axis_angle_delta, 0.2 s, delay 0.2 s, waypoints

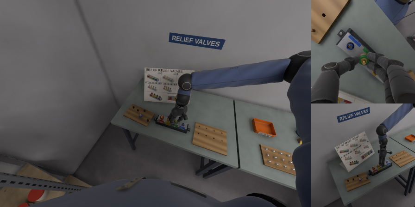R 601 -97 75, 1 0 -100, -44 90 0, 19, tips 0 -22 177, 15 20 178, -15 21 178. Base. Camera 135 3 822, 63 8 -77, 12 -99 0

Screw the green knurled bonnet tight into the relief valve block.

position: 0.0 0.0 0.0; rotation: -0.01 0.01 -1.00 7.5; gripper: 0.5; thumb: 0.0 0.9 -0.3; index: 0.0 -0.6 -0.2; middle: 0.0 -0.6 -0.2
base: 0.0 0.0 0.0
